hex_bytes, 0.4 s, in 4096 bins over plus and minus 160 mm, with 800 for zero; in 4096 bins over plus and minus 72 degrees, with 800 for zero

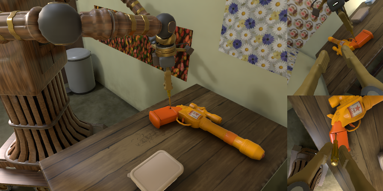R 85 371 628, 12 99 -1, 0 -1 -100, 12. L 99 317 816, 29 24 -92, -90 41 -18, 28. Camera 521, 0 55 83, 100 1 0

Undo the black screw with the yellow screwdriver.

8008208017EE7FA2C9FFD800800800800800800B83
